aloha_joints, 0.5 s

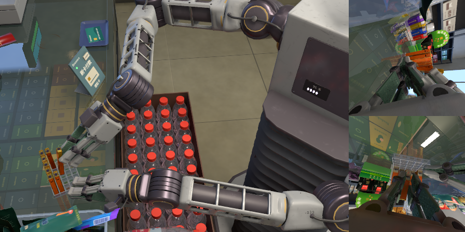R joints 29 77 -30 123 32 -69 74, 620 -437 73, 76 -27 -59, 42 90 13, 16. L joints 54 -14 -58 58 -130 28 -101, 657 -378 28, 43 -85 -31, 15 -27 95, 0. Torso joints 321. Camera 909 120 875, -52 -41 -75, -63 78 1
[0.941, -0.247, -1.018, 1.017, -2.274, 0.481, -1.769, 0.00, 0.506, 1.347, -0.520, 2.149, 0.567, -1.203, 1.300, 0.14, 0.321]

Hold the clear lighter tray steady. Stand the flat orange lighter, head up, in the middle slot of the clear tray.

[0.942, -0.248, -1.020, 1.010, -2.274, 0.482, -1.771, 0.00, 0.512, 1.326, -0.528, 2.139, 0.554, -1.214, 1.285, 0.00, 0.321]
